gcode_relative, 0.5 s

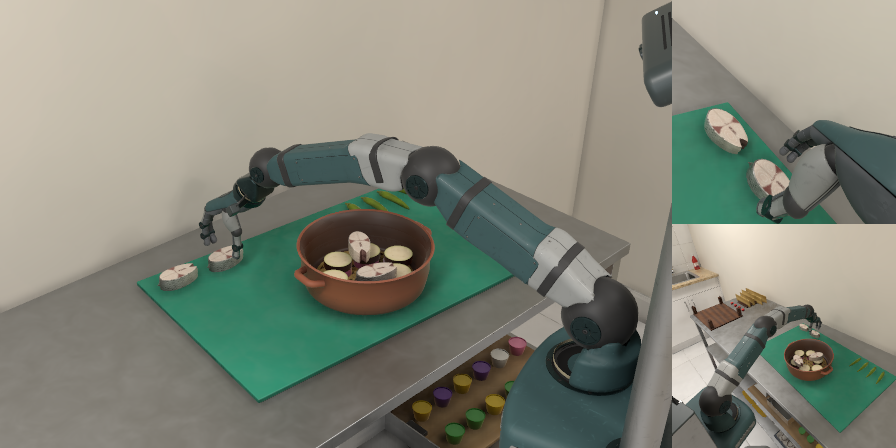R 829 -53 57, 2 8 -100, 98 -20 0, 64, tips 15 7 125, 21 86 126, 4 86 126. Base. Camera -178 1218 1080, 43 -74 -52, -86 -50 0

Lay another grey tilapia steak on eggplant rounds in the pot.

G91 G1 X-0.4 Y-0.2 Z-23.7 A0.0 B0.0 C0.0 S51.2
M100 (thumb) 0.1 5.8 0.0
M100 (index) 0.0 -5.6 0.0
M100 (middle) 0.0 -8.5 0.0
